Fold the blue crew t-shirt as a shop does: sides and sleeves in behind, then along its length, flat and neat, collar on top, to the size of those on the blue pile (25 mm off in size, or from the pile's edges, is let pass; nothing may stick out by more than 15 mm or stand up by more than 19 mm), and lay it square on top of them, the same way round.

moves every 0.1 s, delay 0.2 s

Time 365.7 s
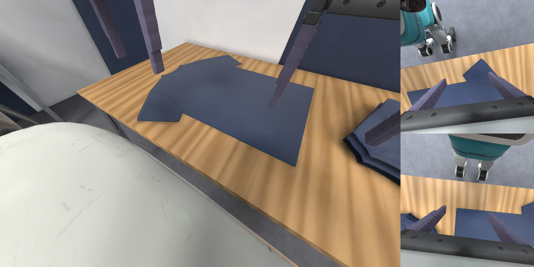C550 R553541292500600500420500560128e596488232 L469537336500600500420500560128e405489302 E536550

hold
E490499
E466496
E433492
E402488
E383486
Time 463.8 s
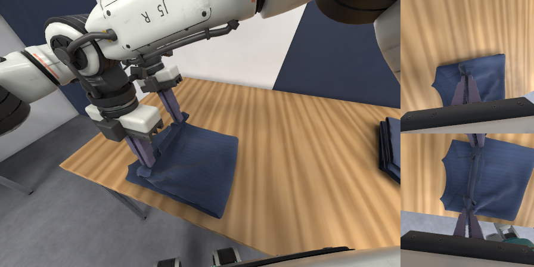C545 R470583303503600499594497467008e539495294 L486582348530595489589468468007e424530294 E492545

R498516501499500498500 L498516501
R498514501 L498515501
R498513500500500499500 L499513500
R499512500500500499500 L499512500
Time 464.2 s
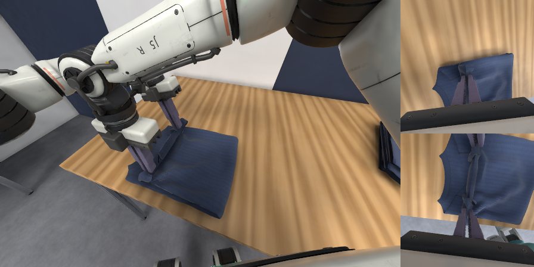C545 R468590304505600498594494467008e535499295 L484590349529595489589469468007e423533294 E492545

R499510501500500499500 L499510500
R500506500 L499505500
hold
L500500500
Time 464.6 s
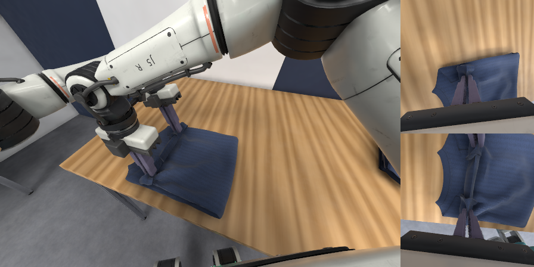C545 R468595304507600498594493467008e533501296 L484595349529595489589469468007e422535294 E492545

hold
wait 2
R501494500 L501494500501500500500
R502488499 L503489500
R503485498 L504484499
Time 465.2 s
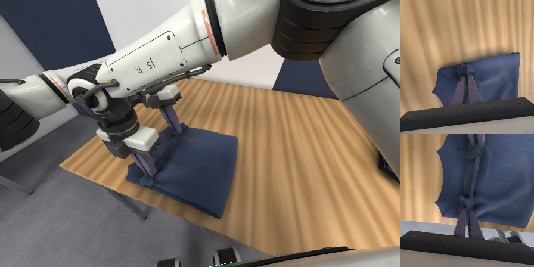C545 R468595304506600498594493467008e533501295 L484595349529595489590469468007e422535294 E492545

R505483499500500501500 L505482498
R506480499 L506480498
R507478497 L508478498
R509476496500500501500 L509476496499500499500
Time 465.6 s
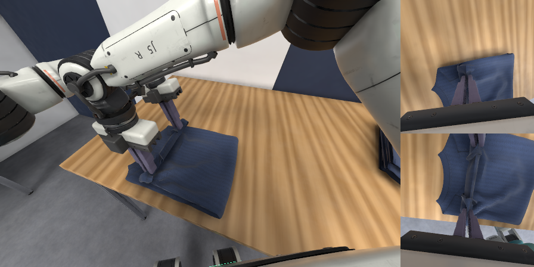C545 R470588304505600498594494467008e537496294 L486588348529595490590469468007e423531294 E492545

R511476497 L510475496
R512475496500500501500 L512475496
R514474495500500501500 L515475495500500499500
R517474494500500501500 L517474494
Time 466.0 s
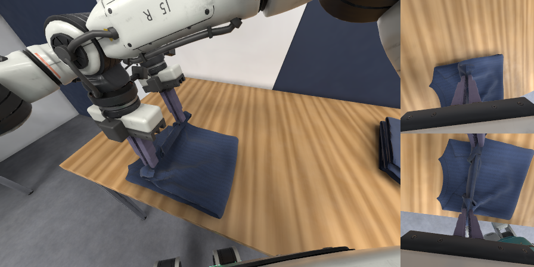C545 R474577302504600498594496467008e544490293 L490577347530595489589468468007e427526294 E492545

R518475494500501501500 L518475494
R519476493500500501500 L519476493500500499500
R520477493501500501500 L520477493
R521478493501500501500 L522479493499500499500
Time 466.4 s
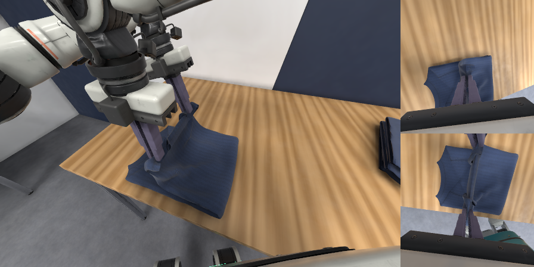C545 R481566299501600499594498466008e555484290 L497566344531595490589467468007e432520294 E492545

R522480492500500502500 L523480492499500498500
R523482492500500502500 L522481492
R521483492500500502500 L521482493499500498500
R520484493501500502500 L521484493499500498500
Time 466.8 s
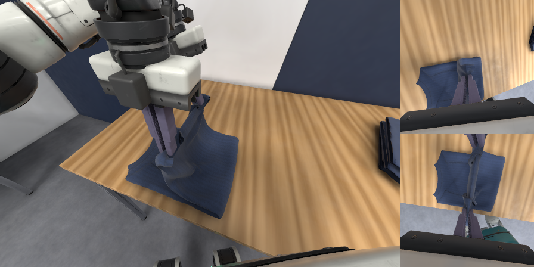C545 R491556296498600500594502466008e568480286 L507556341533594489588465469007e439515293 E492545

R520485494501500502500 L519486493500500498500
R519487494 L518487493500500498500
R517489494500500501500 L517489494499500498500
R515491494500500502500 L516491495499500498500
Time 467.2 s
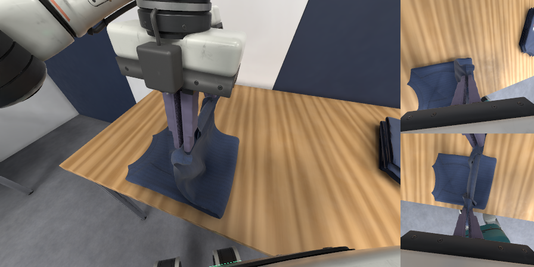C545 R500549293495600502594506466008e579478282 L516549337535593488587463469007e446512293 E492545

R515492495 L515492495
R513493496500500501500 L513494496500500499500
R510495496 L510495497500500499500
L506497498
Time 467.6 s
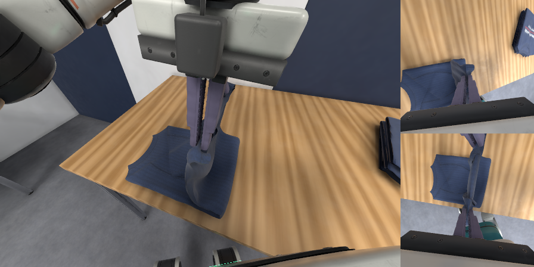C545 R507545290493600502594508466008e587479280 L523545335537592487587461469007e451511292 E492545

L501499499500500499500
R500500500
hold
hold
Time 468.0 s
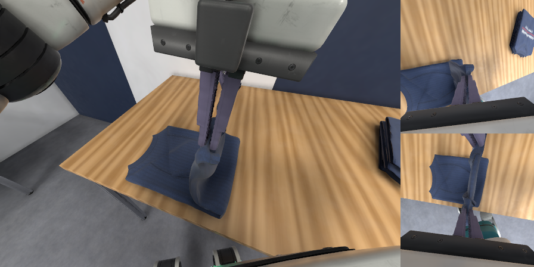C545 R509544290492600502594508467008e589479279 L525544334538592487586460469007e451510292 E492545

hold
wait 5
R502495499 L503495500499500499500
R505490498500500499500 L505490499499500498500
R507487498 L507488497499500497500
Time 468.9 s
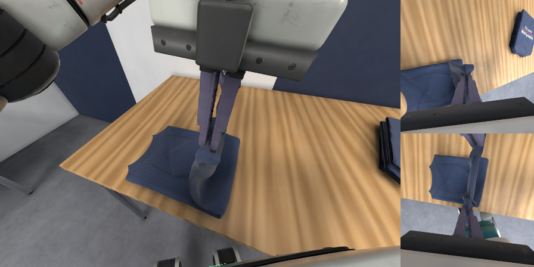C545 R509544289492600502594508466008e589479279 L525544334538591487586459469007e452510292 E492545

R507487498500500498500 L507487497499500497500
R508488497 L508488497499500497500
R509489496499500498500 L509488497499500496500
R510489497499500497500 L511489497498500496500
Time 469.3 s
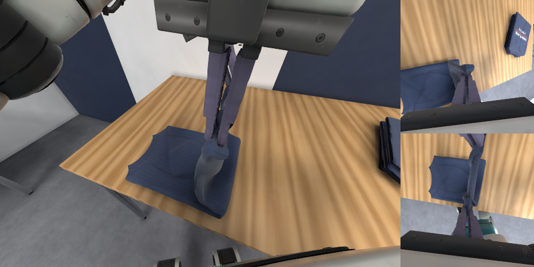C545 R512539289495600502594506467008e590478277 L528539333542590485584455470007e455508291 E492545

R511491497499500497500 L512490496498500496500
R513494495499500497500 L512493495499500495500
R514496495499500497500 L513496495498500495500
R516498494499500497500 L516499495498500494500
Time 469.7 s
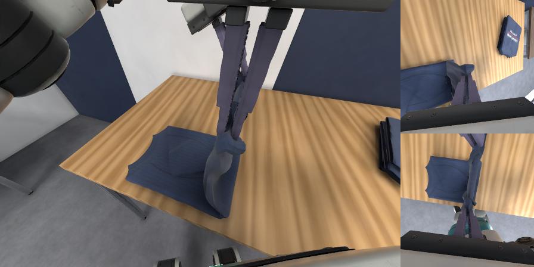C545 R517534287498600501594502466008e592478275 L533534331547586483581450471007e457508290 E492545

R520500493499500497500 L521500494498501493500
R523501492499500497500 L523500492497500493500
R524501492499500497500 L524501491497500492500
R522501493499500497500e513503492 L522501492498500492500
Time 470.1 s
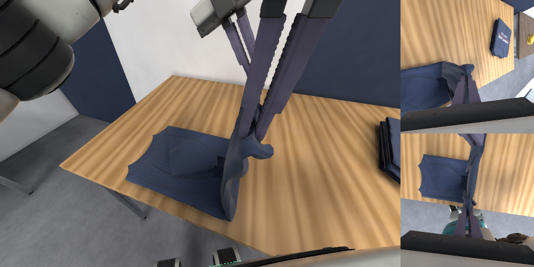C545 R525534284502600499594497467008e597479273 L540534329555581480576441473007e458511291 E492545

R517502494499500496500 L517502495498500493500
R510503496499500497500 L510503497498500495500
R504506499499500498500 L503506499499500497500
R499510500 L499510500500500499500
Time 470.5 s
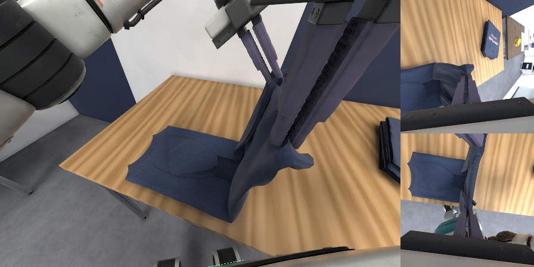C545 R533534281507600498594493467008e602480271 L549534326563574477570433475007e457515293 E492545

R496512501 L496512501500500501500
R495510502 L495510502501500503500
R494507502500500501500 L494507503502500505500
R491505503501500502500 L491505503502500506500
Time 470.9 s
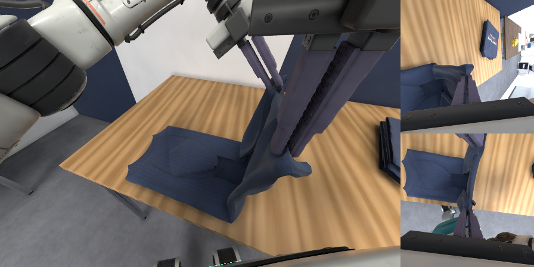C545 R533539281508600497594491467008e601481273 L548539326563574477570433475007e455517294 E492545

R489505504501500503500 L488504504502500506500
R486504505501500503500 L486504505502500506500
R484503506 L484504506502500506500
R482502506501500502500 L483503506502500506500
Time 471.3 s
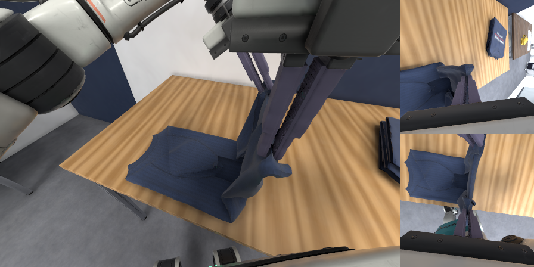C545 R528541283505600498594495467008e599481275 L544541327557580480575440473007e455515293 E492545

R481502506501500502500 L482502506502500506500
R482501506501500502500 L482501506502500505500
R482501506 L481501506502500504500
R483501506500500502500 L482501506501500504500
